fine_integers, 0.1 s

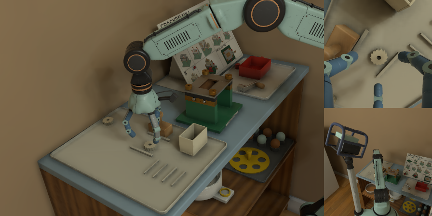R 629 143 63, -1 -1 -100, 28 96 -1, 79, tips 0 -48 147, 41 24 147, -41 24 147. Base. Camera 303 1030 713, 25 -82 -52, -97 -24 -9
62860,14270,6332,-4503,-31026,109,7905,0,-4759,14678,4110,2422,14650,-4075,2399,14671,0,0,0

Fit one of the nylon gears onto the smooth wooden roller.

62862,14272,6181,-4528,-31027,108,5724,0,-3559,14678,3110,1822,14650,-3075,1799,14671,4,20,0
